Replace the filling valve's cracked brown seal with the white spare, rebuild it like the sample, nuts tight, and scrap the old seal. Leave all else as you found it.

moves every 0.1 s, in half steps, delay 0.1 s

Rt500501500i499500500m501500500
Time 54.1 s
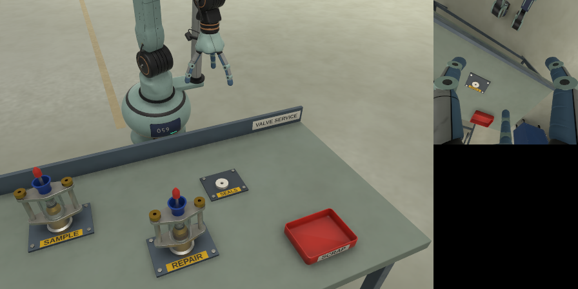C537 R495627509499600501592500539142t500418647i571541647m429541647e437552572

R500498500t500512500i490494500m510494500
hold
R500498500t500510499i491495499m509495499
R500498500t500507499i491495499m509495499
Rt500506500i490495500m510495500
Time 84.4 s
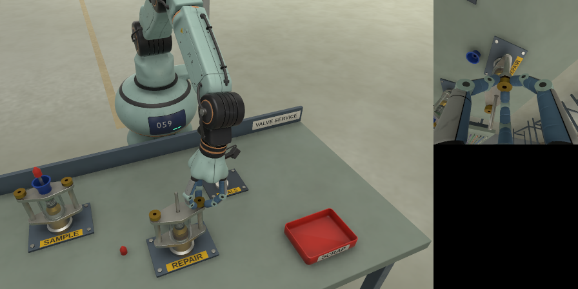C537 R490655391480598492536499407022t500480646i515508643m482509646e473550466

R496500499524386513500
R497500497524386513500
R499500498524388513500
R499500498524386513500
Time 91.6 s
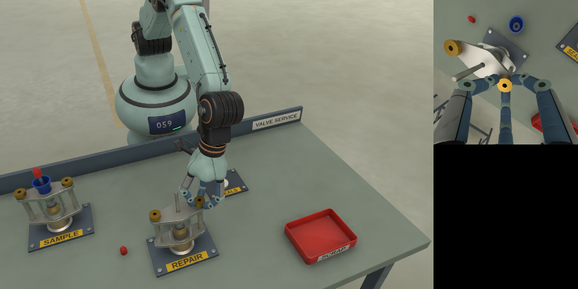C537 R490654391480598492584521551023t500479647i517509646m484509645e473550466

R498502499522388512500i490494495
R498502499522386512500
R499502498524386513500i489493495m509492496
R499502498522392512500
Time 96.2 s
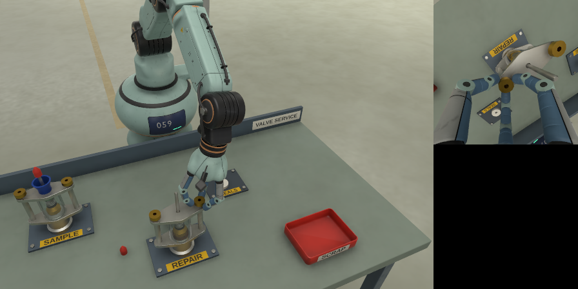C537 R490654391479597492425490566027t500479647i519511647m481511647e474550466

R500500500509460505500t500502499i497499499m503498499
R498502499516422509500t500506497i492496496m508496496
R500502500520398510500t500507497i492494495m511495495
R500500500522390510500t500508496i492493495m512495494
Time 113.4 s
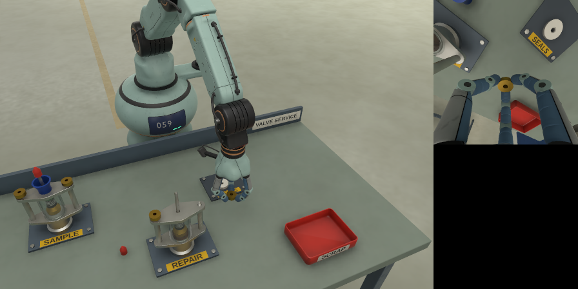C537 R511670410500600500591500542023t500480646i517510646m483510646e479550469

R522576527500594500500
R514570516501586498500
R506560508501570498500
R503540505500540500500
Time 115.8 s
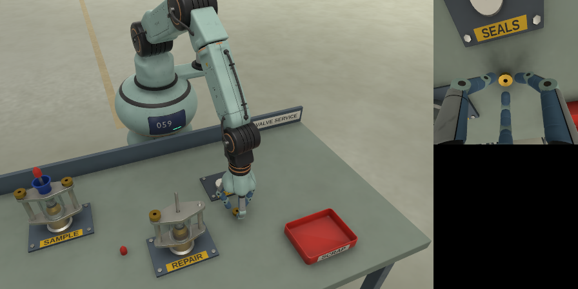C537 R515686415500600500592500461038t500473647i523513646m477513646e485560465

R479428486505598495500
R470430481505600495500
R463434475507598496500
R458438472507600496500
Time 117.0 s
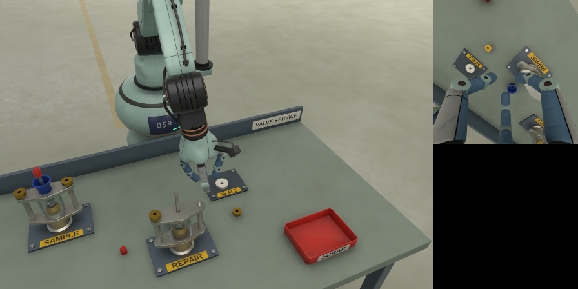C537 R492644400513599506414514450038t500473647i523514646m477513646e464541471

R451450468516598500500
R446458463518598501500
R443470460520596501500
R439480458520596501500
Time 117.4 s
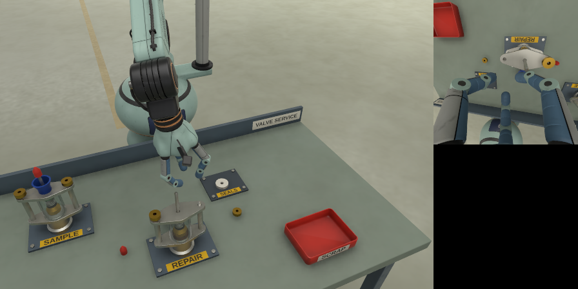C537 R481634393518598507404516524039t500473647i524514646m477513646e458541469

R435488457522598502500
R437498458522596502500
R444520462524596502500
R456542470522590504500t500501500
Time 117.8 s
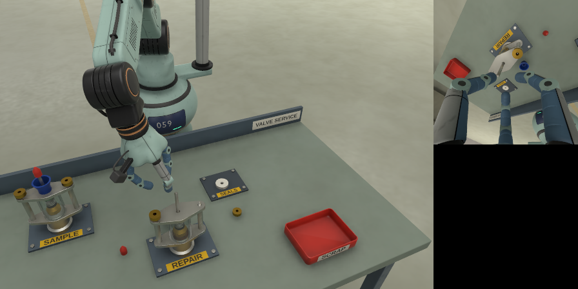C537 R468632384523597509445505583039t500473647i524514646m477513646e450547463

R476564483514558502500t500504499i495498499m505497499
R493576494t500501500i500501500m500501500
R500574500i500500501m500500501
R500564500499500502500t500499500i501500500m499500500
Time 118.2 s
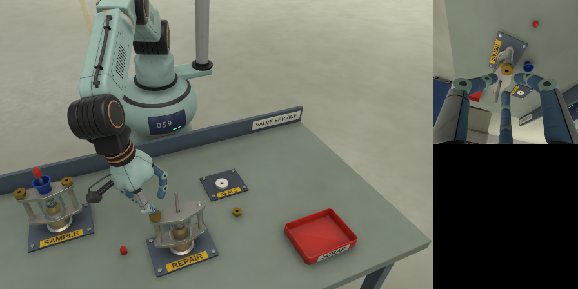C537 R463646381525596510476496597035t500475646i522513646m478513646e447555457

R500546500498500506500t500504499i495497498m505497498
R502530501495500509500t500504500i496498500m504498500
Ri498499500m502499500
R502502501t500504498i495497498m505497498
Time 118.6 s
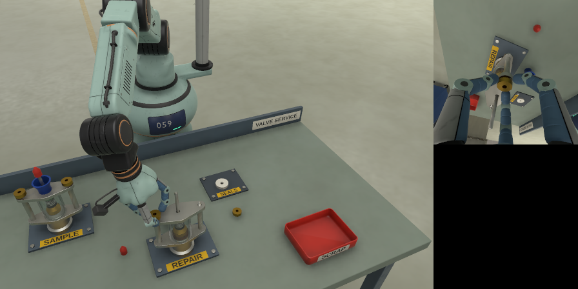C537 R463655381521597509477497597029t500478646i520512646m481511646e448558455

Rt500510496i487493494m513493494
Rt500513494i483490491m517490491
Ri486492493
Rt500507497i492495496m510494495
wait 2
R498500499490452497500m509493495
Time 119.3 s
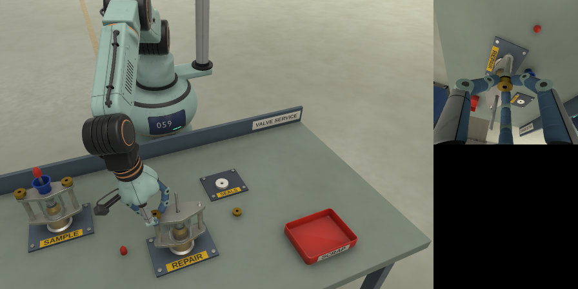C537 R463655381521598508477497597023t500480645i516509644m483510645e448558455

R498500499481406493500
R500500500477388492500
R500498500475388491500t500510496i491494496m512494495
R500498500475384491500t500512495i490493495m514494494
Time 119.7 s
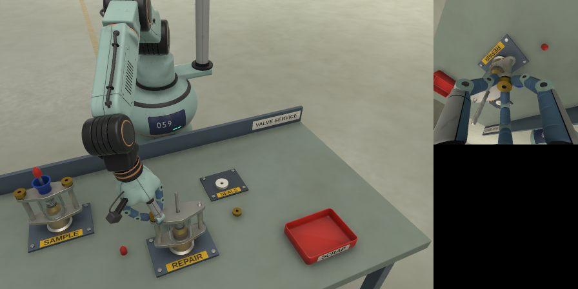C537 R463655381520598509430508571023t500479646i516510644m483508645e448558455

R500500500478386490500t500513494i488491494m515493493
R500500500478386490500
R500500500476388489500
R500500500475386491500t500512494i489493494m511495495
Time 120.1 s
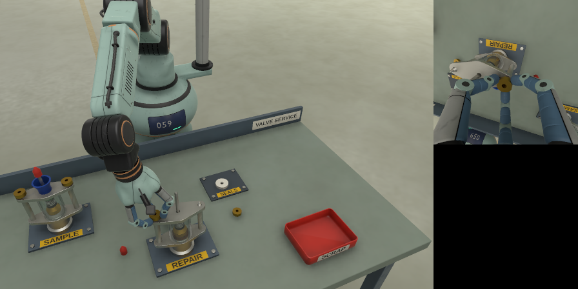C537 R463655381520598509403521491023t500479646i516509645m484508644e448559455

R500500500475384491500t500509496i492495496m506497498
R500500500476386489500t500511495i489494495m507496498
R500500500476386489500t500510495i490494494m506496498
R500500500478388490500t500511495i488492493m508494498
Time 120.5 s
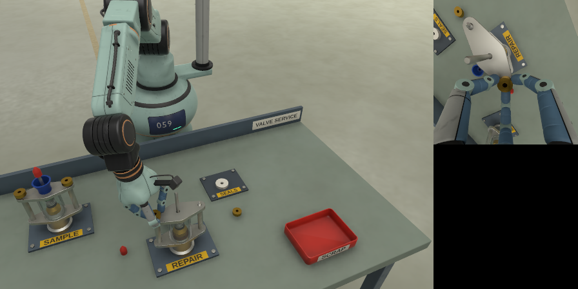C537 R463655380520598508446518418023t500479646i517509646m485509643e448558455

R502500501478386490500t500513494i486491491m510493496
R502500501478386490500i484490490
R500500500475388491500m511492495
R500500500475386491500
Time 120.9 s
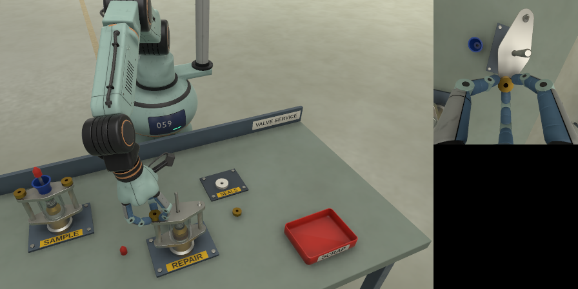C537 R463655380520598508527503404023t500480645i517510646m485509644e449558455

R500500500476384489500
R500500500478386490500
R500500500478386490500
R502500501475386491500t500510496i484488490m513491493
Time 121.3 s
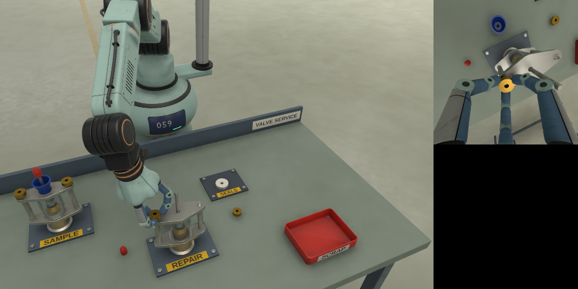C537 R463655381520598508589485458023t500481644i517511646m484510645e449558455

R502500501476388489500
R502500501478386490500
R500502500477388492500i486488490m515492492
R499502502475384491500
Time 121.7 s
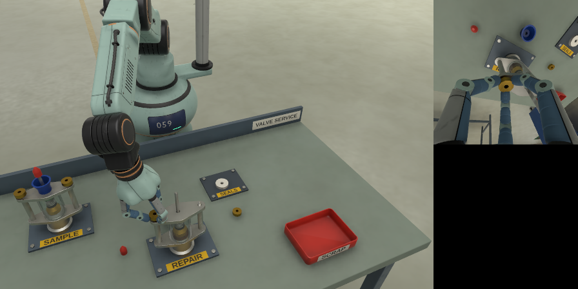C537 R463654381520598508588478541023t500482644i516511645m482509646e449558455

R499500502478392490500
R500500500488434492500t500509496m517492491
hold
Rt500507497i491490494m515495492
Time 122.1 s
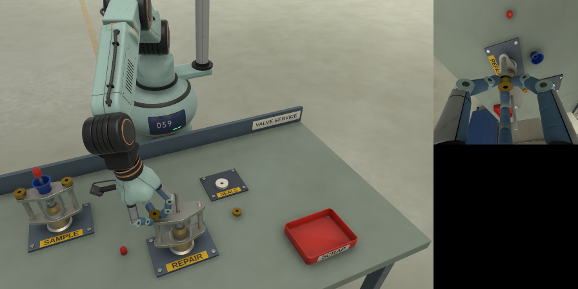C537 R463655381520598508538485591022t500481644i515510644m482509646e449558455

R502500501500500500500t500505498i494492496m512497494
Ri493492496
R500502500501500498500t500504499i494494497m509497496
R498502501504502493500t500502500i497498499m503499499
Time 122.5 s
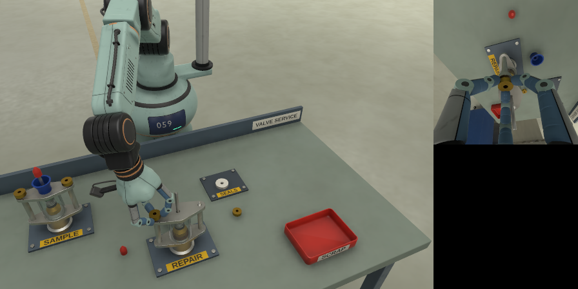C537 R464654381520598508536485592023t500480645i517509644m483510646e449558455

R498502499507510489500t500499500i500501500m499500500
R498502499516548494500t500497500i502502500m497501500
R500502500526588505500t500496500i504503500m496502500
R500502500528608510500i503502500
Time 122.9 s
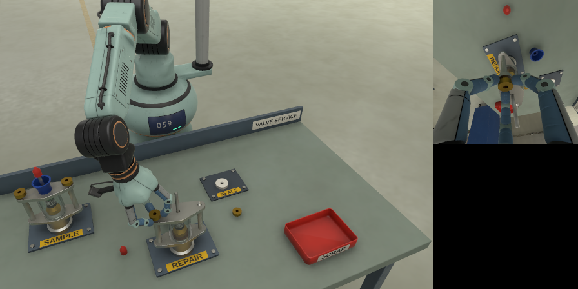C537 R463654381526596510549478584027t500478645i518510645m481511646e447560454

R501500498530612510500t500500499i501501500m497501500
R501498498530610510500t500499500i502501501m498501500
R501500498530610512500t500498501i503501501m499501500
R500500500530612512500t500497502i503501502m499501500
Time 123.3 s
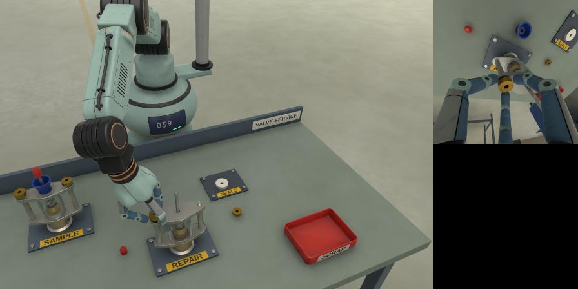C537 R463655381526596511595472515033t500476645i520512645m477512646e447560454

R500500500530610512500
R500500500528610512500
R500500500527612514500t500499500i501500500m500501500
R500500500527614514500
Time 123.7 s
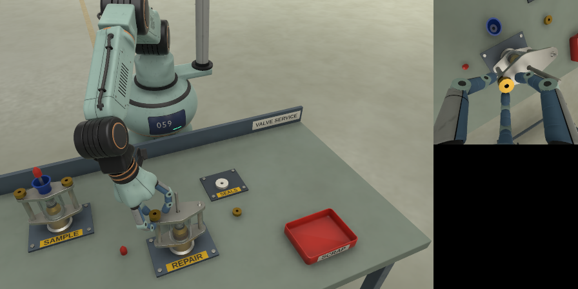C537 R463655381525596510575487435038t500473647i523513646m476513646e447560454

R500502500530614512500
R498500499528612510500
R498500499528612510500
R498500499528612512500
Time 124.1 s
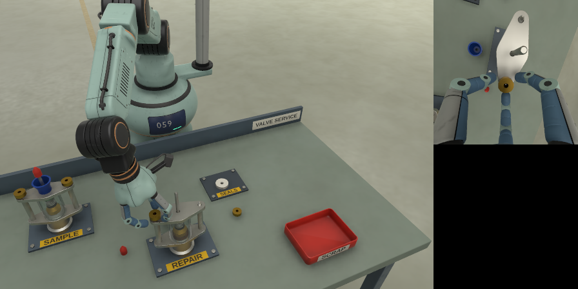C537 R463655380524596510500510401039t500472646i524513646m476514646e447560454

R499502502528612512500
R499500502526610509500
R499500502528614510500
R500500500528614512500
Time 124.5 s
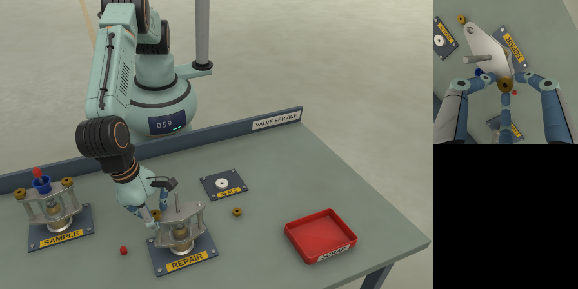C537 R463655381524596510427525437039t500472646i524513646m476514646e447559454

R500500500528612512500
R499500502528612510500t500503499i496498499m504497499
R499500502528612510500t500503500i498499500m502499500
R502500501528614512500t500503499i496498499m504498499
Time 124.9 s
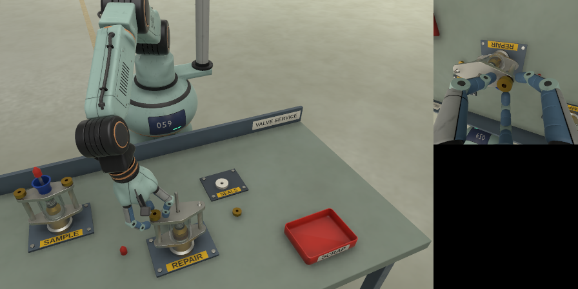C537 R463655381524596510404522519038t500473646i523513646m477513646e447559454

R502500501528612512500t500499501i501501501m499500501
R502500501526612511500t500502500i496498499m504497499
R502500501524606513500t500503501i497499501m503498501
R502498501513566512500t500510500i495497500m504498500
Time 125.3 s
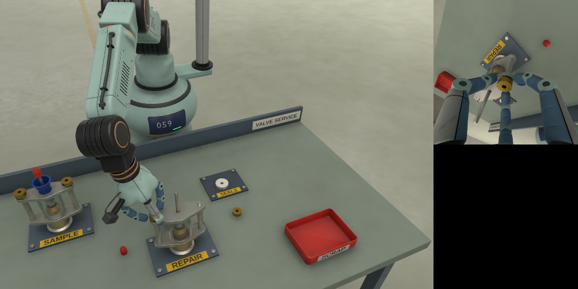C537 R463655381524597509451504587033t500475646i521512646m479512646e447559455

R500498500504522509500t500504501i497498501m503498501
R500500500499498504500t500499500i496498500m504498500
R500500500496486499500t500504498i498499499m503499499
R498500499489452495500t500509496i493496496m507496496
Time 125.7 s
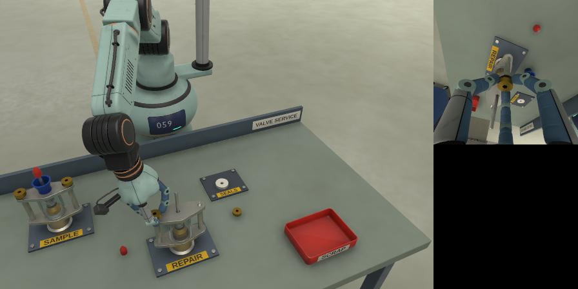C537 R463655381520598509477496597026t500478648i518510647m483510647e448558455

R498500499483416493500t500513495i489493494m511494494
R498500499479396492500i489492494m513493493
R498500499477390492500t500512495m512494494
R498498499475388491500i490491494
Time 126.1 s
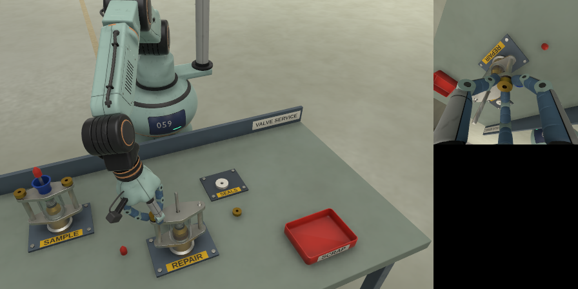C537 R463655381520597509430508571023t500480647i516511646m483509646e448558455

R498498499475386491500m512495495
R500498500475386491500
R500498500476384489500m511496496
R500498500476386489500
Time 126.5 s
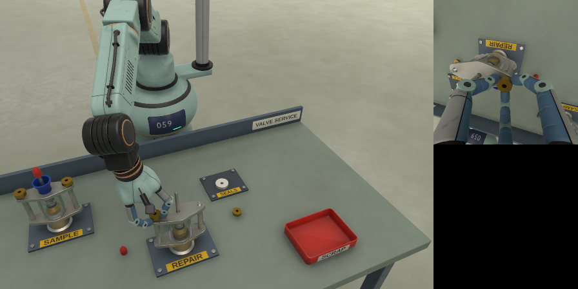C537 R463655381520598508402520492023t500479647i516510646m484508645e449558455

R501500498476386489500t500511495i492492495m508498497
R501500498475384491500t500510496i493493496m505499499
R501500498475386491500t500511495i492492495m506498498
R502500499478386490500t500512495i490491494m507497498
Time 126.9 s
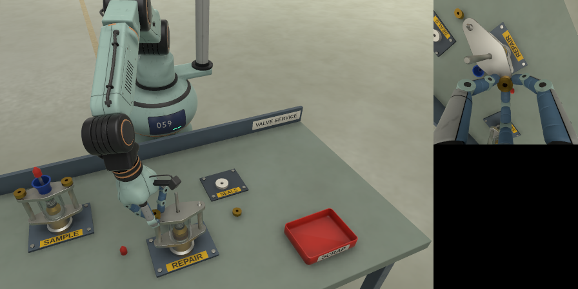C537 R463655381520598508444518419023t500479647i517510646m485509645e448558455

R502500501478386490500t500513495i489490494m508495497
R502500501476386489500t500512495i488490493
R502500501475386491500
R502500501477386492500
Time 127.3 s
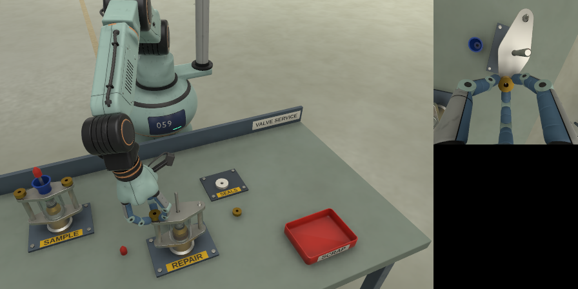C537 R463654380520598508526502404023t500480647i518510647m485509645e448558455

R502500501478386490500
R502502501478386490500
R502502501476384489500t500510496i488488492m510494495
R502500501476386489500
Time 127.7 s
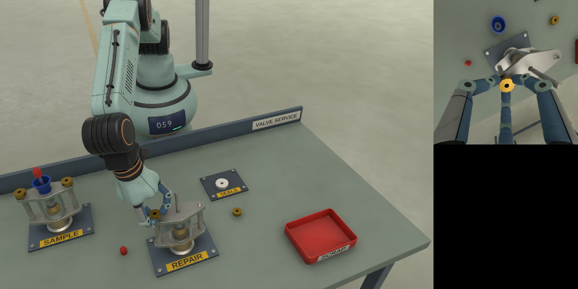C537 R463654380520598508589485457023t500481646i517511647m484510646e449558455

R501502502476388489500
R501502502475386491500
R501502502477386492500
R501502502478386490500
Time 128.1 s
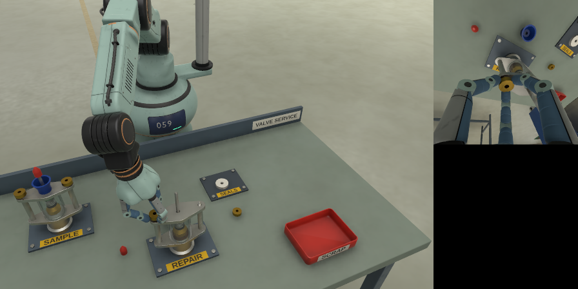C537 R463654380520598508588479542023t500481646i517511646m483510647e449558455

R499502502480394490500i490488493m512495494
R499502502487434494500
hold
hold
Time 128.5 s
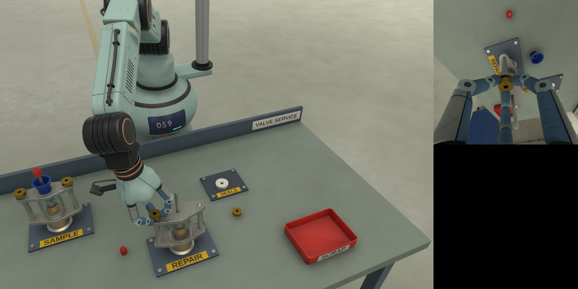C537 R463654381520598508538485591023t500481646i516510645m483510647e449558455

R499502502501500498500
hold
hold
R499502502504502495500t500508497i493492496m510496495
R500502500506510491500t500503499i498497499m503499499
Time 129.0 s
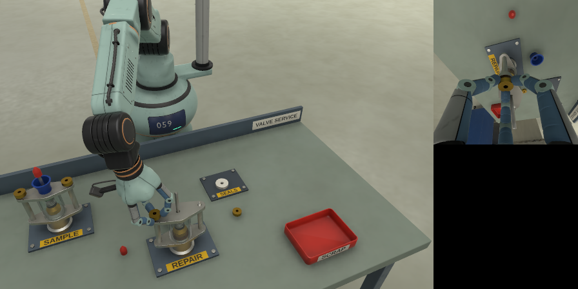C537 R463654381520598508536485592023t500481646i516510645m483510647e449558455

R500502500515550498500t500499500i501501500m499501500
R500502500524592504500t500497500i502501500m497501500
R500502500526608509500t500495500i503503500m495501500
R500502500528612510500t500493499i506504500m493503499
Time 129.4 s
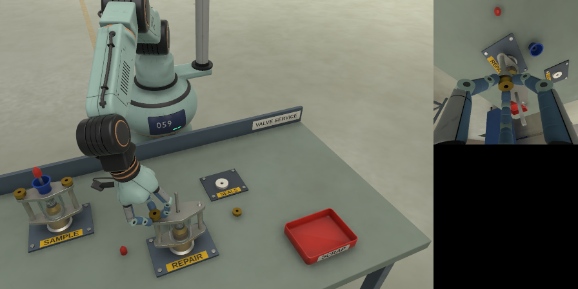C537 R463654381524597510566476572027t500478647i518511646m481511647e447559455

R500500500528612510500t500495500i505503501m496503500
R500500500528614510500i503501501m498502500
R501500498528612510500
R500500500528612510500i501499500
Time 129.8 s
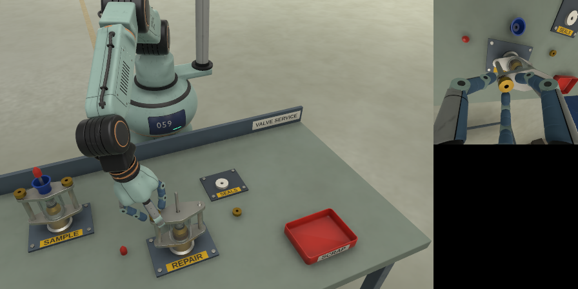C537 R463654381524597509597476493039t500472646i523514646m476514647e447559455

R498502499528610510500
R498500499528610510500
R498500499528612512500
R500500500528614512500
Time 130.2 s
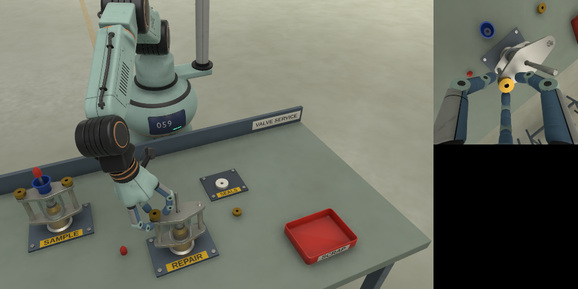C537 R463654380525596510560493420039t500472647i524513646m476514647e447559454

R500502500528612510500
R500500500528612510500
R498500499528612510500
R500500500528614512500
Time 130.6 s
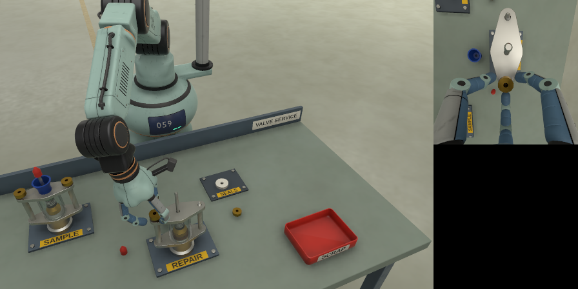C537 R463654380524596510480515403039t500472647i524513646m476514647e447560454

R499500502528612512500
R499500502528612510500
R499500502528612510500
R500500500528612512500t500501500m501499500
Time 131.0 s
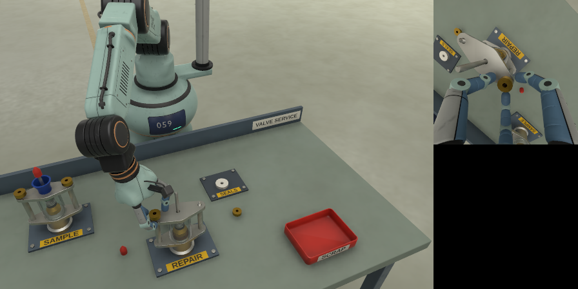C537 R463654381524596510414526456039t500472647i524513646m476514647e447559454

R500500500528612512500t500504499i495498499m505497498
R500500500528612510500t500503500i498499500m502499500
R499500502526612509500t500503499i496498499m504497499
R502500501528612512500t500499500i501500500m499500500
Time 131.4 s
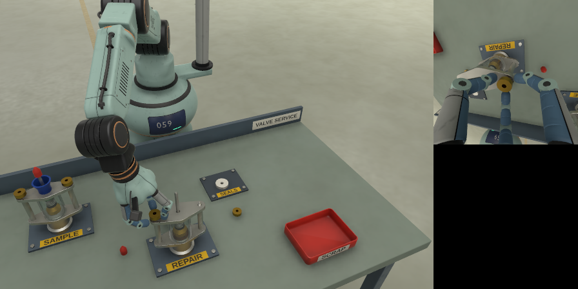C537 R463654381525596510410519540034t500475646i521512646m479512646e447560454

R502500501527612514500t500500501m499500500
R502500501523602515500t500505501i496498501m503498501
R502498501511566511500t500510501i492496501m505497501
R502498501502520507500t500506499i496498500m504498500
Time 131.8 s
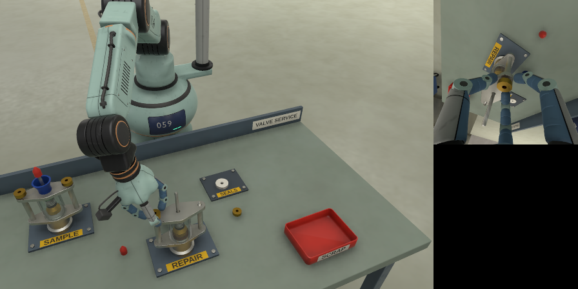C537 R463654381523597509468498595032t500476647i521512646m479512646e448559455

R500500500499498504500t500500499i495497500m505497500
R499502502498486499500t500506497i495497497m504498498
R499500502491452495500t500510496i491494495m509495495
R498500499481416493500t500514495i487492493m513493493
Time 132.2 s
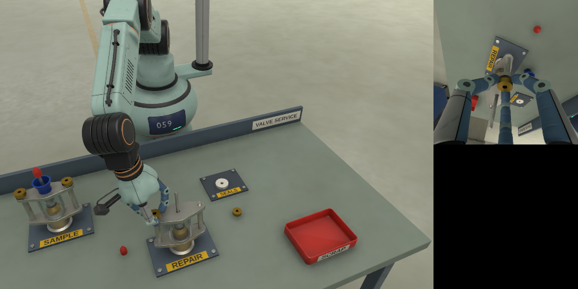C537 R463654381520598509473497596025t500478647i517510647m482509647e448558455

R498500499477398492500
R498498499477388492500
R498498499477388492500i489491494m512495494
R500498500475386491500
